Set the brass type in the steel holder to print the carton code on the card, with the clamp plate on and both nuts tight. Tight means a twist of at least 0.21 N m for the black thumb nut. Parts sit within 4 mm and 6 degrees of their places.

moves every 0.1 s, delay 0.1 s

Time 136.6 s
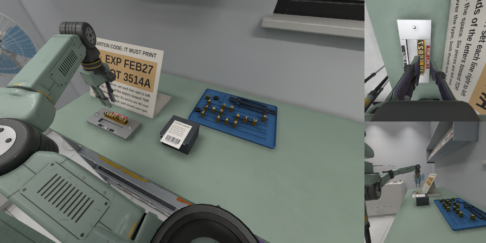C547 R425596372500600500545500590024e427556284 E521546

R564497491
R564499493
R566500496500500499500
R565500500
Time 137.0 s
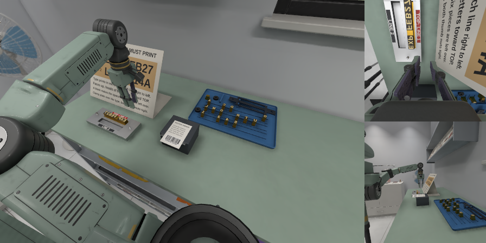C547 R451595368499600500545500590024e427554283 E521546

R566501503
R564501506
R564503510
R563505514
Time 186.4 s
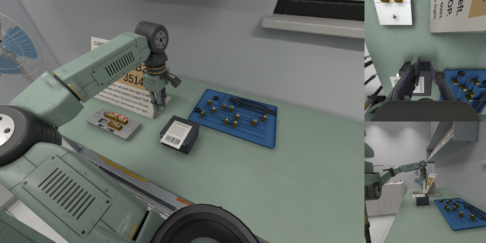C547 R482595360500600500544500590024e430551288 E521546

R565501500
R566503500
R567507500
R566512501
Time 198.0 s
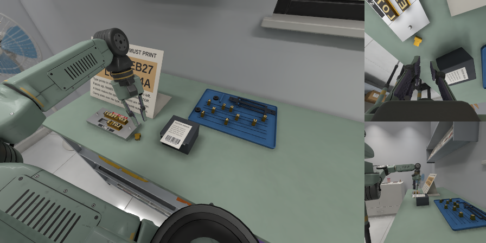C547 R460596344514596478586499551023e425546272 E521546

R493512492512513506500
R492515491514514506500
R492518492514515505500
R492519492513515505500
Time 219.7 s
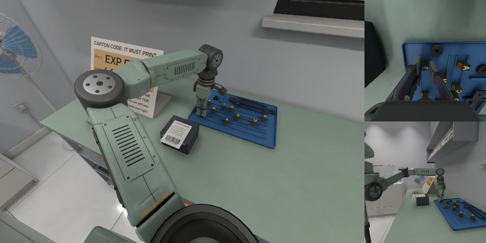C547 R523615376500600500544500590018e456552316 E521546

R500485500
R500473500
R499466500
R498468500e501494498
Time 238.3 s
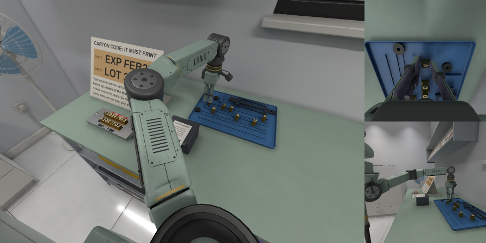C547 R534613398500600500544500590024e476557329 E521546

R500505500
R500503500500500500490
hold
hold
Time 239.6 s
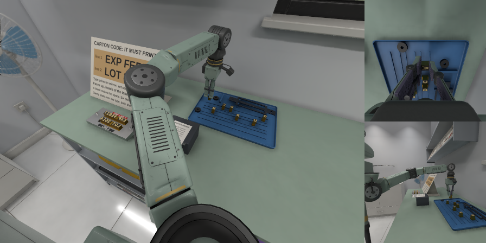C547 R534605398500600500544500590017e477554328 E521546

R485474491
R472480484
R461484478
R450489473
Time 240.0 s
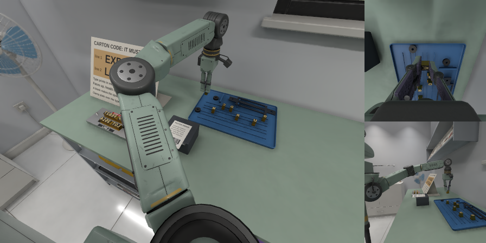C547 R525595393500600501544499590017e472548324 E521546

R447493471
R443497470
R441499471
R441500473
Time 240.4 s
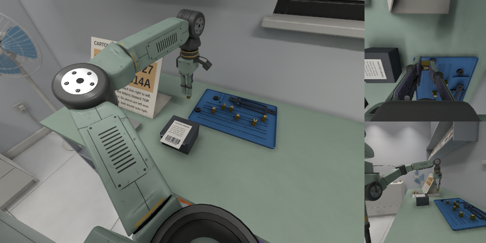C547 R503592382500600501544499590017e452546311 E521546

R440501475
R439501479
R438500481
R438500484
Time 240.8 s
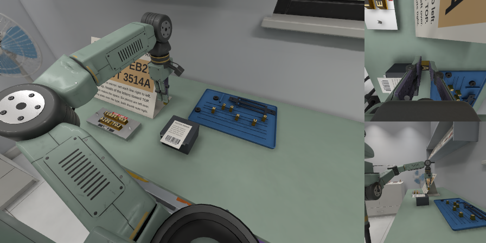C547 R478592372501600501544499590017e437547295 E521546

R436501487499501501500
R435502490
R437504493
R437508495
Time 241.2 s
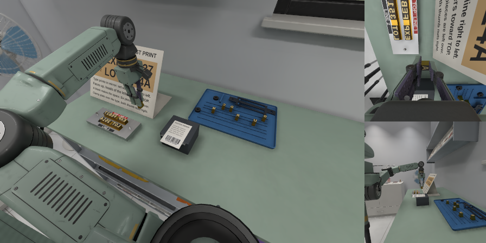C547 R452593367500600500545500589017e428550283 E521546

R436512497
R436516499
R438518501
R445517502501500501500
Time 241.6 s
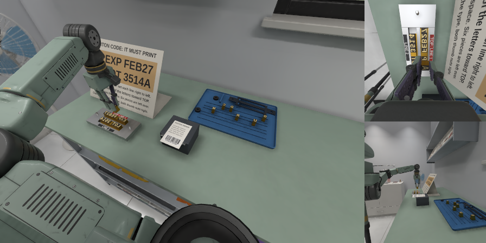C547 R426598366501600499545500589017e425555278 E521546

R452517502
R466513502
R477511501
R489506501
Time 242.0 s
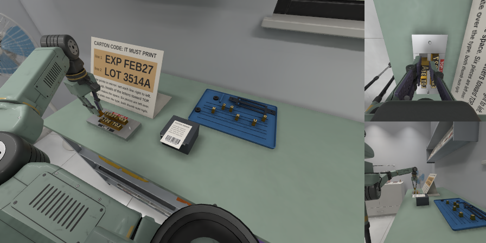C547 R408604366501600500545500589017e424559279 E521546

R496502501
hold
hold
hold
R501504500
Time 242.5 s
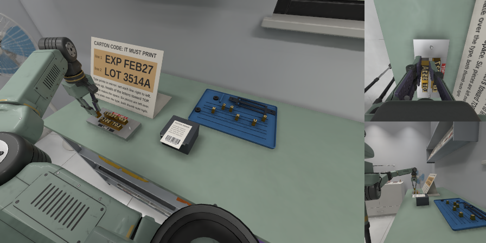C547 R406605367500600500545500589017e424560279 E521546

R501509500
R501512499
R500510499
R500508499
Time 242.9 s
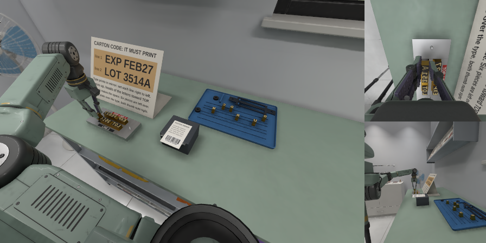C547 R406609366500600500545500589017e423561279 E521546

R500506500
R500504500
R500502499
R500503499
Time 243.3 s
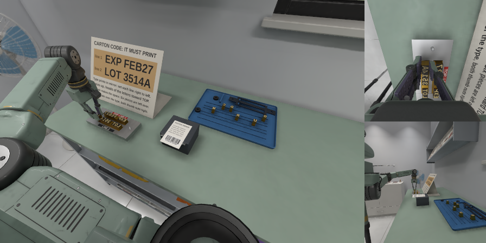C547 R406611366500600500545500589017e423563278 E521546

R500505500
R500505500
R500504500
R501503501
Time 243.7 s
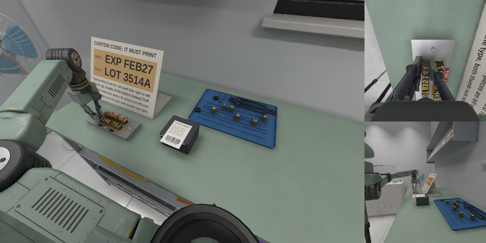C547 R406613366500600500545500589017e422564278 E521546

R503502501
hold
hold
hold
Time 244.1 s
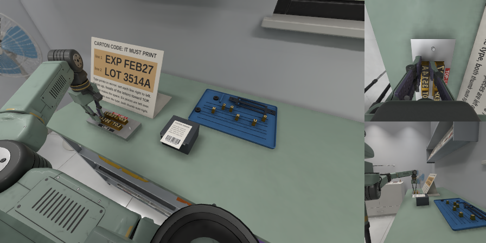C547 R406614366500600500545500589017e422564278 E521546

R501500501500500500510
R501500501500500500506
hold
hold
R500499500
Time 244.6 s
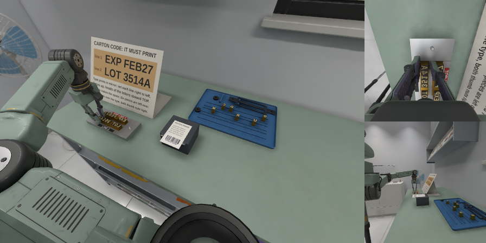C547 R407614366500600500545500589024e422564278 E521546

R500497500
R500488500
R500476500
R504469500
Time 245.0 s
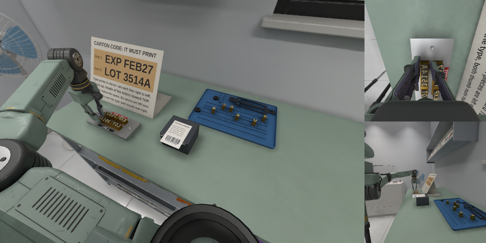C547 R407612366500600500545500589024e423563278 E521546

R512470500
R525474499500500500540
R539479499500500500540
R552483498500500500540
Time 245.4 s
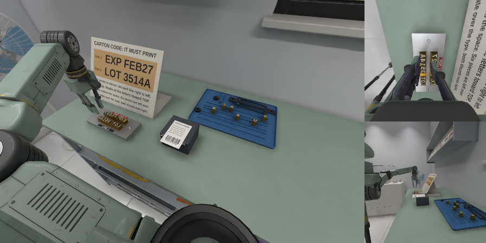C547 R412600366500600500545500589024e424557278 E521546

R559490498500500500540
R564496498500500500540e504489501
R566499499500500500539
R565500500
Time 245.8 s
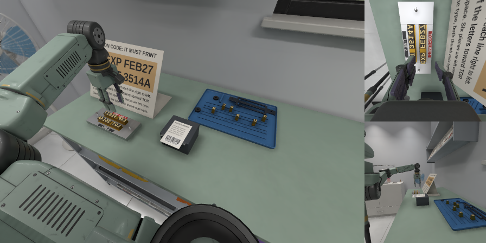C547 R436595366498600501545500589052e425552277 E521546

R567500502
R566500503500500500500
R565500504
R565500505501500500500
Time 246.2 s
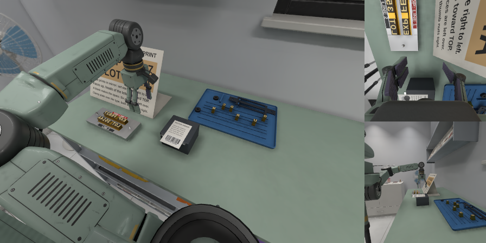C547 R463595366498600501545500589082e429549283 E521546

R565500507
R565500508
R564500510500500500500
R563500512
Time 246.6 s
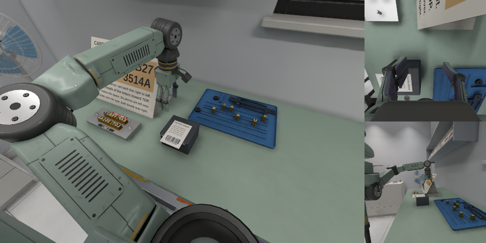C547 R490595368497600502545500590082e438546296 E521546

R564500514
R564501515501500500500
R563500517
R562501518
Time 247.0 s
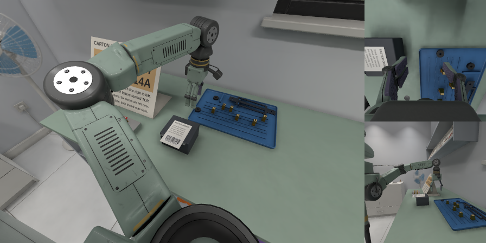C547 R517595374496600501544500590082e454544311 E521546

R563503520501500500500
R562507521
R563511523501501501500
R561516523
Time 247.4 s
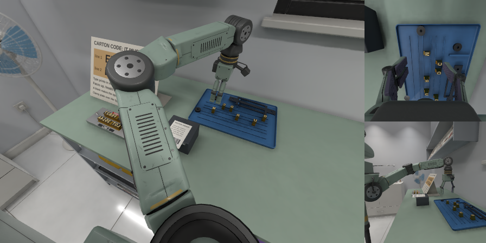C547 R543596382495600502544501590082e475545324 E521546

R560519524502500500500
R556520523
R550520521
R538518517
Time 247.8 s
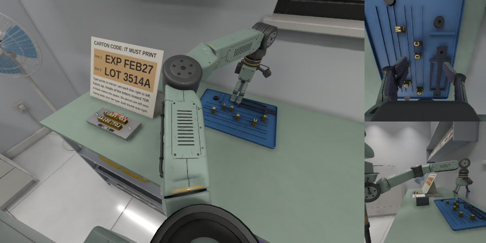C547 R568603391494600502544501590082e502551332 E521546

R525515512
R514510508
R506505504501500500500
R502501502
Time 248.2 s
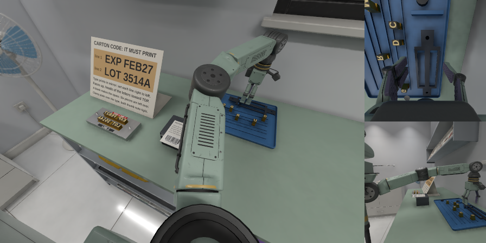C547 R580609396494600503544500590082e517557333 E521546

hold
hold
hold
hold
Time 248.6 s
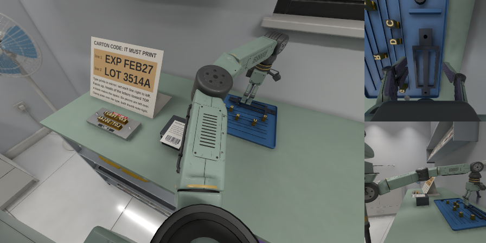C547 R581610396494600503544500590082e518557333 E521546

R499506501500500501500
R499512501
R500516501499499501500
R500515500
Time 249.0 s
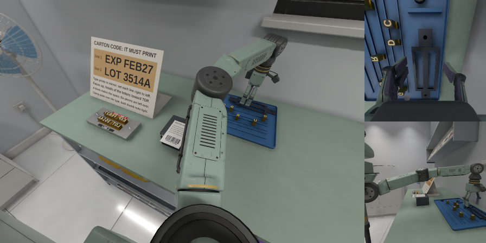C547 R581613397493600503544500590082e518558333 E521546

R500513500
R500509500
R500506500
R500504500500500500478
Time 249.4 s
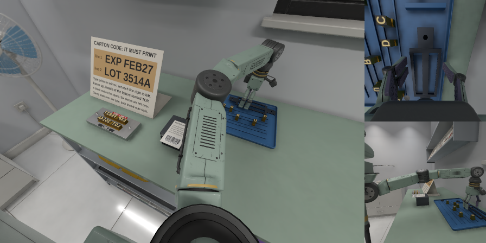C547 R581617397493600502544501590082e519561334 E521546

hold
hold
hold
hold
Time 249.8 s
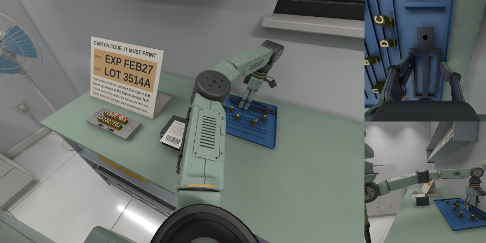C547 R581618397493600502544501590070e518561334 E521546

hold
R500497500
R500486500
R500472500
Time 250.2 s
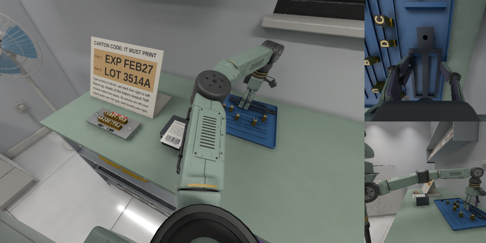C547 R580618397493600502544501590070e518561334 E521546

R501465500
R499465499
R494469496
R486473492
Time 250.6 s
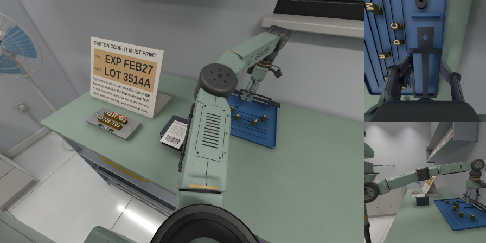C547 R580604397493600502544501590070e521556332 E521546

R474478484500500499500
R464483478
R455488474499500499500
R450493471
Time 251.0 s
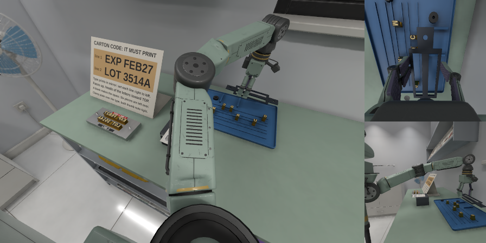C547 R568596389493600504544500590070e506549331 E521546

R448497471498500499500e438487484
R447499471
R445499472
R445499473499500499500
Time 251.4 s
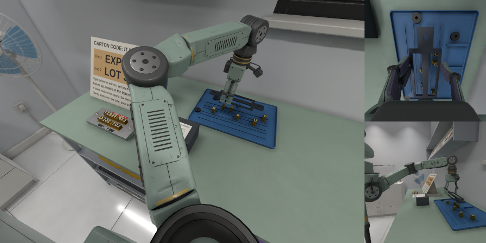C547 R547595378494600503544500590070e480543325 E521546

R446499476
R444499477498500499500e449514475
R442499479e450519473
R442500482
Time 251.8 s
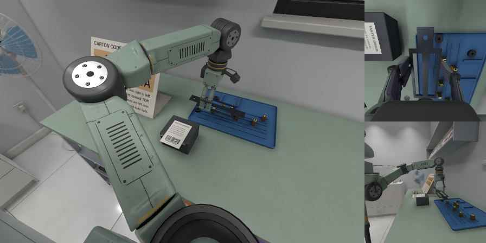C547 R524595368496600502544500590070e457544314 E521546

R441500485499500499500
R441499487
R439500489e468502461
R441499492e474500463
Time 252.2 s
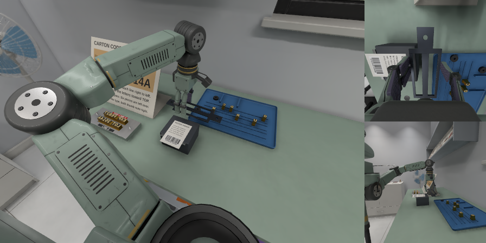C547 R500595362497600502545500589070e440548300 E521546

R439499495499500499500e477504466
R440499498e480508470
R440500500
R441500501
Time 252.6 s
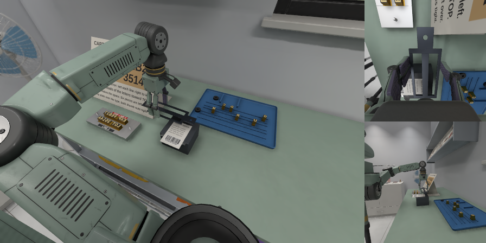C547 R475595360498600501545500589070e429550285 E521546

R440501504
R440504506500500499500
R441509507
R440514508
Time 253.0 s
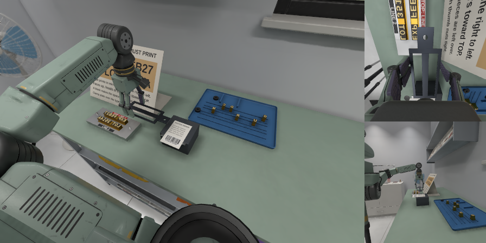C547 R450597362499600501545500589070e424554277 E521546

R441517510500500500500
R442520511
R449520510
R458519509500499500500
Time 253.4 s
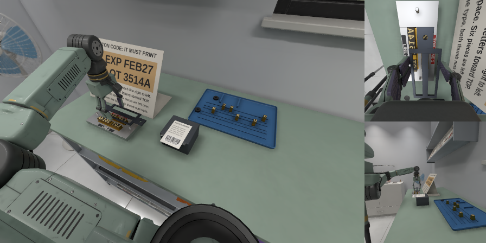C547 R426604365500600500545500589070e423560276 E521546

R469515507
R479512506500500500500
R490506503
R497502501
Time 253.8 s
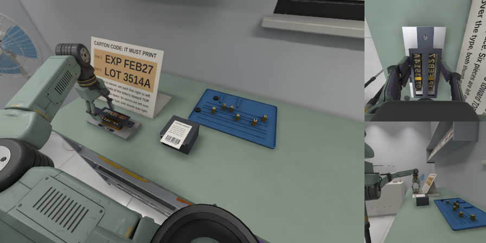C547 R414611368500600500545500589070e423564279 E521546

hold
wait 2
R501499500499500500500
R501500499498500500500
R501501499
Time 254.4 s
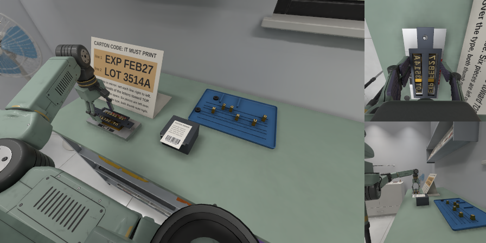C547 R413611368499600500545500589070e423564279 E521546

R501501499
R501503500
R500504500
R500505500
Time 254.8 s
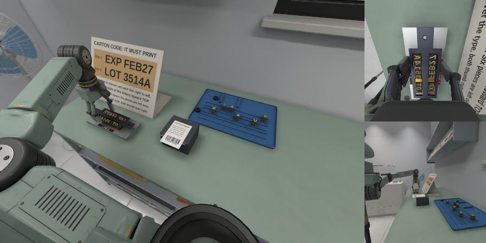C547 R414612368499600499545501589070e423564279 E521546

R500505500
R501507500
R500506500
R500504500
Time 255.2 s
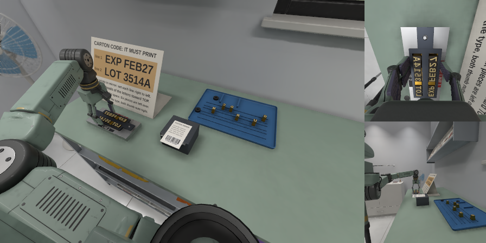C547 R414615368499600499545502589070e423565279 E521546

R500502500
hold
R500500500
hold
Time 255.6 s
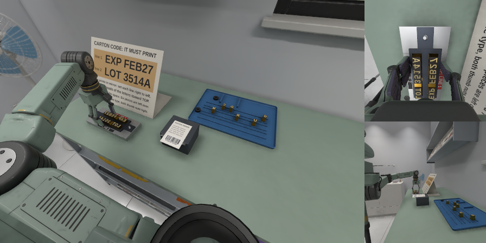C547 R414616368499600499545501589070e422566279 E521546

hold
R500500500500500500510
hold
hold
hold
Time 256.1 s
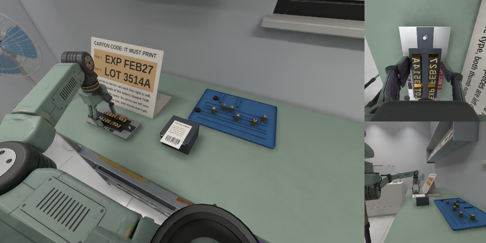C547 R414616368499600499545501589078e422566279 E521546

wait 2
R500499500
R500497500
R500488500
R500474500
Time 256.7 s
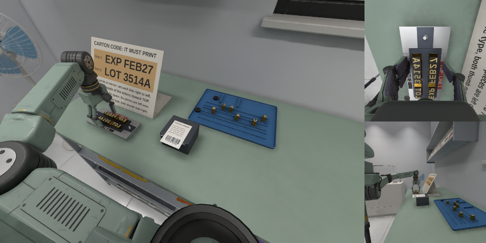C547 R414616368499600499545501589080e422566279 E521546

R505465500500498500500
R512466498500496500500
R525470496500491500460
R539475493500485500460
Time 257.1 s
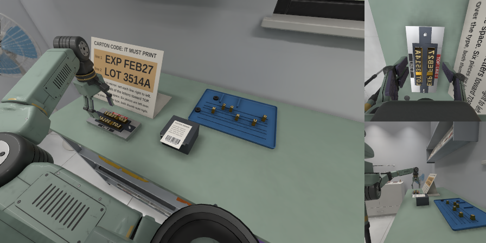C547 R416603367499600499542501591080e424560280 E521546

R552481492500480500460
R559489492500477499462
R564495494500476499500
R566498496500475499500
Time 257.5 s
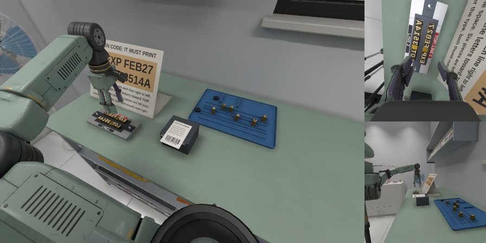C547 R435595364499600499517501598056e424554277 E521546

R567499500500474499500
R565500504500475499500
R565501509500475499500
R565504513500475499500
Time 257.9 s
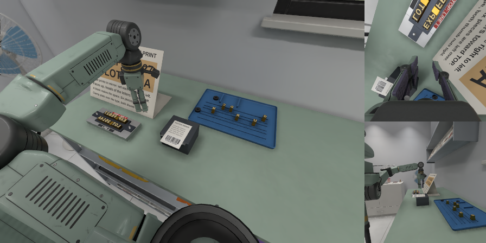C547 R462595364499600500481500598035e428549282 E521546

R564508517500475499500
R562513521500475499500
R561517525500475499500e530505542
R559520528501475499500e532513544
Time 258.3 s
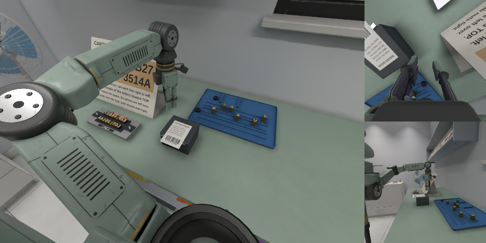C547 R489598371500600499448501585035e438546297 E521546

R556522528501476500500e534514541
R547521525501480500500e533509533
R536518521501484500500
R524515515501489500500
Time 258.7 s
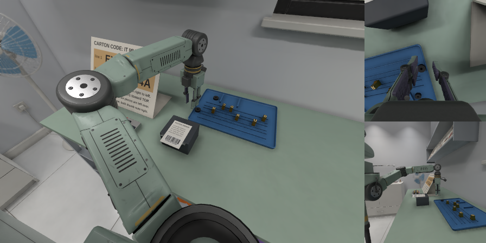C547 R512606381500600499423500563035e453550314 E521546

R514511509501493499500
R507506505
hold
hold
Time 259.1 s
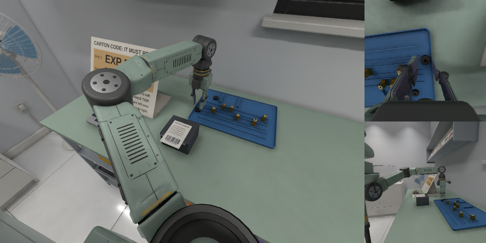C547 R519611386500600500416500554035e458552319 E521546

hold
hold
R500500500500495500500
R500500500500488500500
R500501499500478500500
